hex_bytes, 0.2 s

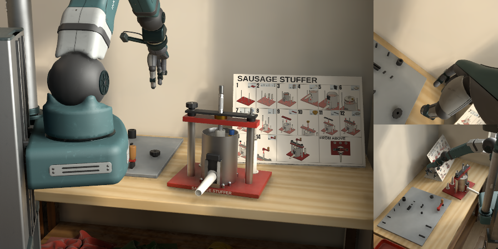R -91 287 1635, -4 100 1, 27 0 96, 30, tips 15 16 125, 15 78 125, 7 43 74. Base. Camera 1391, 0 25 97, 100 -1 0

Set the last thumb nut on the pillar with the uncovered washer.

82280FA967E67EC7B6AF6800800800800800800800800800800800800
